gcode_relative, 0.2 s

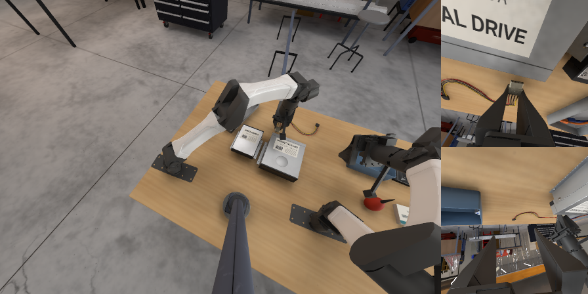R 305 -337 122, 68 28 -68, -39 92 -1, 75. L 408 -77 31, 24 -4 -97, 4 100 -4, 20. Camera -99 24 628, 46 17 -87, 36 -93 0

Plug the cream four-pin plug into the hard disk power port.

T2 G91 G1 X1.7 Y10.6 Z-6.4 A0.9 B0.6 C-0.3 S10.1
